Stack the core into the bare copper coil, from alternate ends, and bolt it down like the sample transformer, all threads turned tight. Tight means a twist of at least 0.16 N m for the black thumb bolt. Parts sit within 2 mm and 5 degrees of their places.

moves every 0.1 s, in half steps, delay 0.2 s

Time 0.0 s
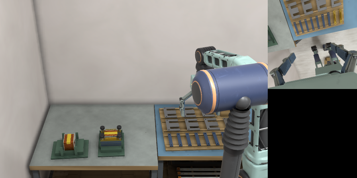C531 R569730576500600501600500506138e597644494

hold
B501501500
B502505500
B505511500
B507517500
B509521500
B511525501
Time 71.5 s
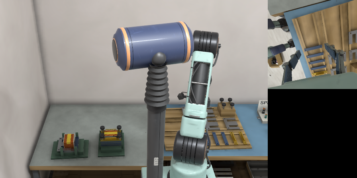C531 R573774606499600500494500600102e562638550

R498506499501500498500
hold
hold
R498508499
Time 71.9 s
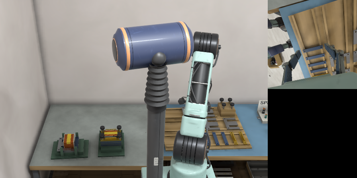C531 R573776606500600500495500600102e562639552

R498518499
R499524497
R501526498
R500524500
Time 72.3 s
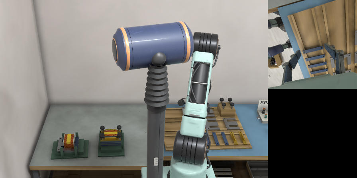C531 R573780606500600500495500600102e562640554

R499518502
R500510500
hold
R500500500
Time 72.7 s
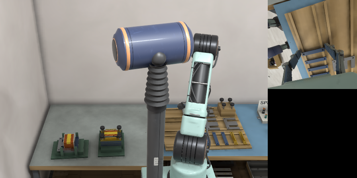C531 R572784606500600500495500600102e563642556

R500500500500500500484
hold
hold
hold
hold
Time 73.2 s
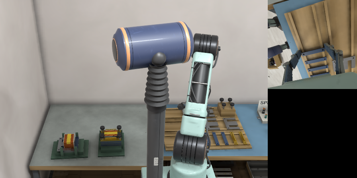C531 R573784606500600500495500600096e563642556

hold
hold
hold
R500482500
R497460501
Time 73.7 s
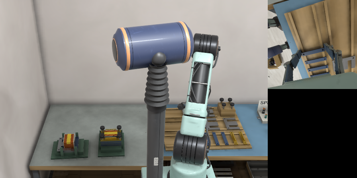C531 R573784606500600500495500600096e563642556

R490432498
R477414498
R446412495
R414426491500498500500
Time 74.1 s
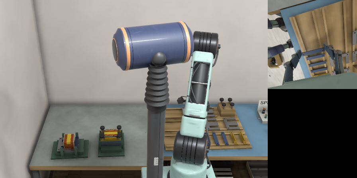C531 R570770606500600500495500600096e560635547

R391454489
R379480487
R376496488
R375500487
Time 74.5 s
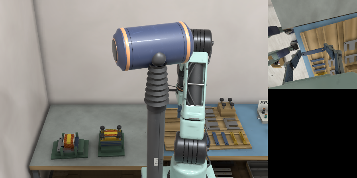C531 R548759604501600501494499600096e550630539

R375500487499498502500
R375500487
R375500487
R373500487
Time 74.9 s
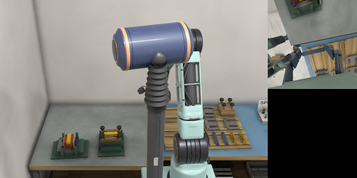C531 R520759601501600500494500600096e541631539

R375500487
R376500490
R375502487
R373502487499498502500e438524513
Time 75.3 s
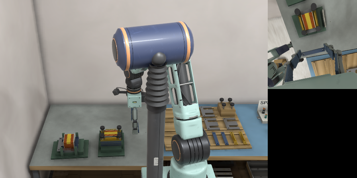C531 R492759599500600500494500600096e531634543

R375500487
R375500487
R375500487
R376500488
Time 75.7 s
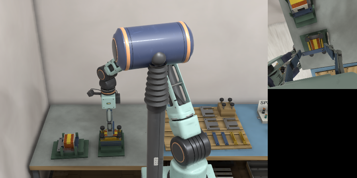C531 R464759596500600500493500600096e516640546

R376500488
R375502487501498503500
R375504487
R376506488
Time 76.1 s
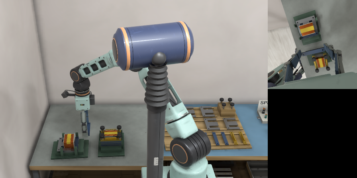C531 R436759593500600500492500600096e501651548

R393520490
R415534494
R448538498
R477534500
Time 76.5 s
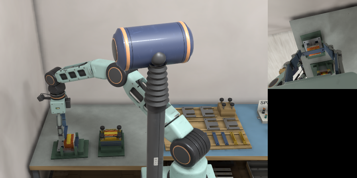C531 R413763591500600500492500600096e485669549

R495520502
hold
hold
hold
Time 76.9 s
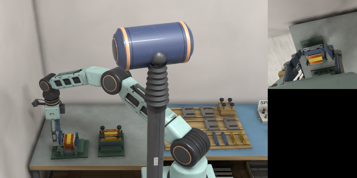C531 R410768591499600500492500600096e483673549

R500512500
R500524500
R500532500
R500530500
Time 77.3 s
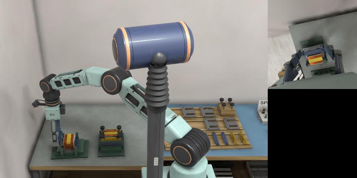C531 R410771591499600500492500600096e483674550

R500526500
R500522500
R500512500
R500506500500500500510
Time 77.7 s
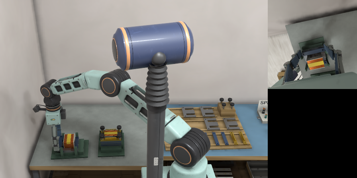C531 R410777591499600500492500600096e482677550

R500500500500500500507
hold
R501500498
hold
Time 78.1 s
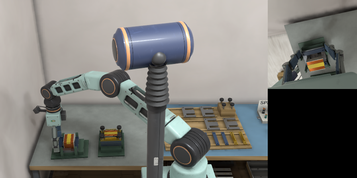C531 R410777591499600500492500600103e482677551

R500500500
hold
hold
R492502499
R484504498
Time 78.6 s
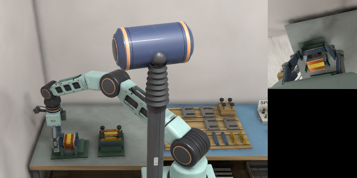C531 R410777591499600500492500600103e482677550

R482506497
R485504499
R492502499
R496500500
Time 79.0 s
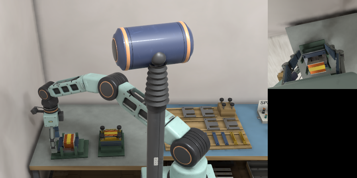C531 R406778590499600500492500600103e479681550

hold
hold
R500500500500500500460
R500500500500500500460
R500500500500500500460
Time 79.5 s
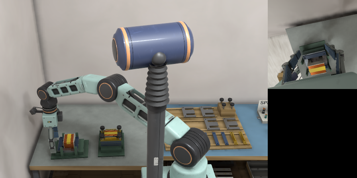C531 R406778590499600500492500600103e479681550

R500500500500500500463
hold
hold
hold
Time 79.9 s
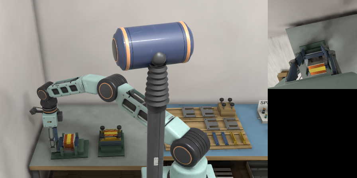C531 R406778590499600500492500600060e479681550

R510500502
R521500501
R523498502
R515500501
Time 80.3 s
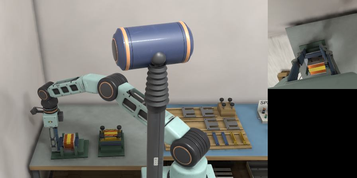C531 R408778591499600500492500600060e480679550

R506500500
hold
hold
hold
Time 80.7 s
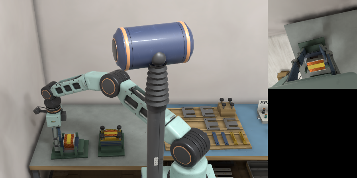C531 R410778591499600500492500600060e482677551

hold
hold
hold
R502502501
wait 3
R498482499
R497462501
R506434507
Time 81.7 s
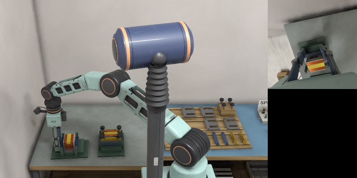C531 R410777591499600500492500600060e482676551

R520420514500500500504
R555430529
R586450543500500500507
R606474552
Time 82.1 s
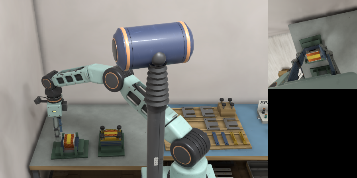C531 R416762594499600500492500600064e488667550

R610492554498500499503
R612500555
R610500554501502498504
R613498553
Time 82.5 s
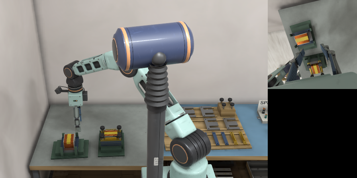C531 R440759606499600500492500600071e503655555

R613500553501500498503
R612500555
R612500555498502499503
R610500554
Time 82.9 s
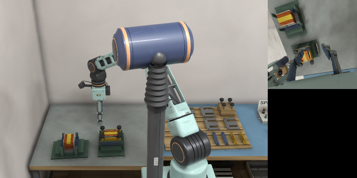C531 R465759617499600501493499600078e516650558

R611500552501500498503
R611500552501500498500
R610500554500502500503
R612500555e542506518
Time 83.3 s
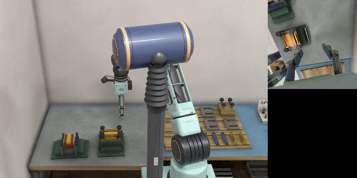C531 R489759629499600500493500600084e528648561

R613500553501500498504
R610500554501500498500
R610502554501502498503
R612500555
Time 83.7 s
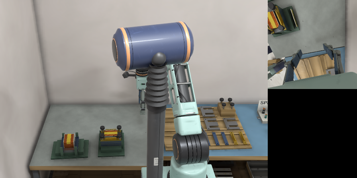C531 R514759640499600500494500600092e538650566

R609500551500500500503
R610500554
R610504554500500500503
R607516551
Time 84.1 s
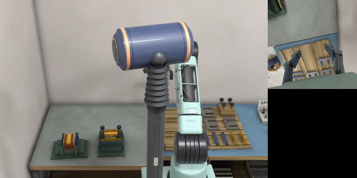C531 R539759652499600499494501600098e549656572

R598532547503502499500
R574556536
R545570521
R522562510
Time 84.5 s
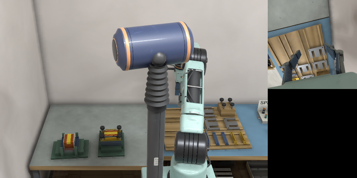C531 R560766662499600500495500600101e559668579

R507544505
R500522500
R500506500
hold
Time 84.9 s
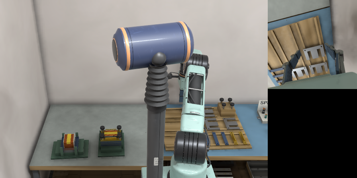C531 R563776663500600500495500600101e560674582

hold
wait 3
R498498499
hold
hold
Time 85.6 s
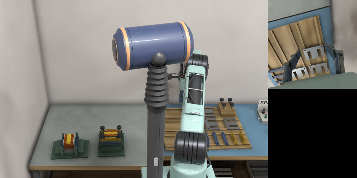C531 R563776663500600500495500600101e560674582

hold
R499510502
R499518502
R502526501
R502526501
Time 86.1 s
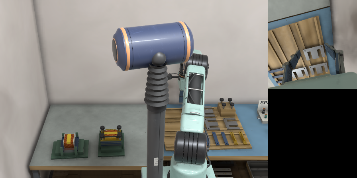C531 R563777663500600500495500600101e560675582

R500524500
R500518500
R500510500
R500504500
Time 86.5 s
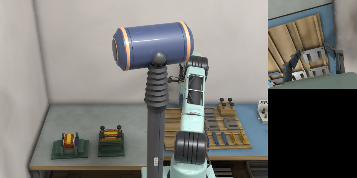C531 R563782663500600500495500600101e560677583

hold
hold
R499500502500500500485
hold
R500500500
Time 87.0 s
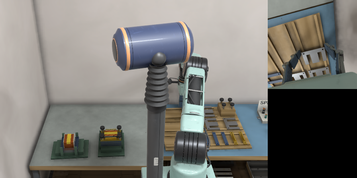C531 R563783663500600500495500600101e560678583

hold
hold
hold
hold
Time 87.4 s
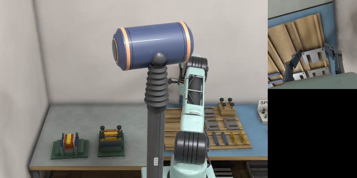C531 R563783664500600500495500600096e560678583

hold
R500480500
R498458499
R491426495500506500500
R481406489498516499500
R457408473498534499500
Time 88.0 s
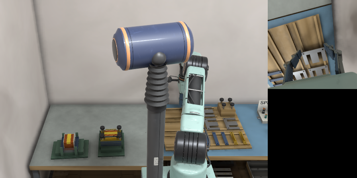C531 R563777663500600500496500600096e560673581

R431430457498552499500
R416458450499562497500
R413482446499566497500
R413498448498568499500
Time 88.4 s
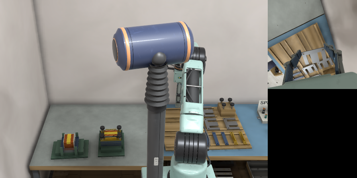C531 R551760656500600500527500596096e551658573

R411498447500568500500
R411498446500568500500
R413498446498568499500
R413498446498568499500
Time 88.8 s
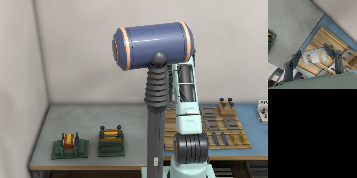C531 R532759645501600501570499571096e539650565

R411500446498568499500
R411498446500568500500
R411498446500568500500
R413498448498566499500
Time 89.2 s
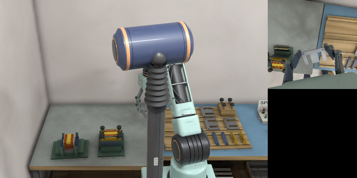C531 R512759633500600500596500526096e527645558

R413500446497568501500e443496464
R413500448500568500500e444496462
R413498446500566500500
R413498446498566499500
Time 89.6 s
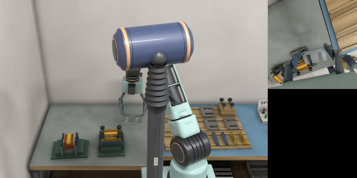C531 R493759622500600500597500475096e514644549

R413498448497568501500
R413500448500568500500
R413500446500568500500
R411500446500568500500
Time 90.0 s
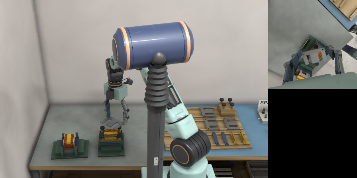C531 R473759610500600499572500430096e504644541

R413504448500566500500
R421520454500560500500
R436536461499550502500
R460540476501532503500
